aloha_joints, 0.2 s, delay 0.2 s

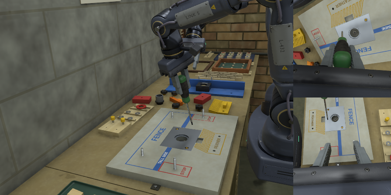R joints 2 17 12 101 21 61 90, 430 -66 235, 0 67 -74, 100 0 -1, 48. L joints -4 12 7 100 -5 77 -15, 382 162 220, -14 -25 -96, 45 84 -29, 29. Torso joints 521. Base. Camera 140 957 503, 40 -85 -35, -91 -41 -6
[-0.062, 0.202, 0.126, 1.752, -0.091, 1.347, -0.253, 0.26, 0.033, 0.288, 0.208, 1.759, 0.374, 1.064, 1.565, 0.44, 0.521, 0.000, 0.000, 0.000]

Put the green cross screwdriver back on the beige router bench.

[0.025, 0.277, 0.127, 1.771, 0.401, 1.111, -0.112, 0.00, -0.090, 0.362, 0.296, 1.737, 0.324, 0.941, 1.760, 0.44, 0.521, 0.000, 0.000, 0.000]
